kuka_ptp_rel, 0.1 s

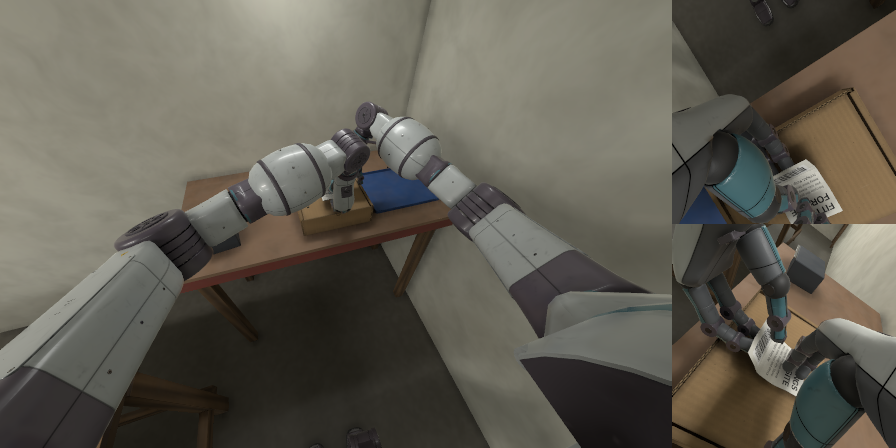R joints 70 32 -43 65 81 -89 -70, 799 -253 112, 0 -12 -99, 1 99 -12, 101, tips 22 -3 153, 30 118 154, 6 119 154. L joints 80 4 -76 80 52 -91 -106, 732 -190 125, 77 0 -63, 63 6 77, 17, tips 21 -39 153, 30 -77 155, 5 -77 154. Torso joints 538. Base. Camera 142 -22 663, 64 -19 -75, -28 -96 0

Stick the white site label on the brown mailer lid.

R: GRIP(102.1)
R: SET_middle({middle_x -0.5, middle_y 0.0, middle_z 1.0})
L: PTP_REL {A1 -0.07, A2 0.12, A3 -0.02, A4 0.48, A5 -0.03, A6 -0.19, A7 0.29}
L: GRIP(17.3)
